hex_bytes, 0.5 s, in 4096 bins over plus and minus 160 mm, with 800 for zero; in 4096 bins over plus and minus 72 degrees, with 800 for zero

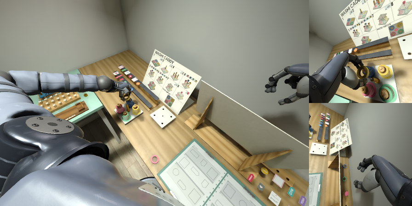R 388 284 254, 1 100 0, -8 0 100, 35, tips 15 22 124, 24 72 125, 7 71 125, -10 40 66, -22 39 60. L -179 573 499, 0 100 0, -38 0 -93, 37, tips 15 -20 124, 23 -73 125, 6 -72 125, -10 -42 56, -22 -41 51. Base. Head 30 52. Camera 727, 0 79 61, 100 0 0

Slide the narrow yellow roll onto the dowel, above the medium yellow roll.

800800800800800800A51800800800800800800800800800800800800800800800A7A80D9168017FD80BC33800800800800800800800800800800800800800800800800800800800800
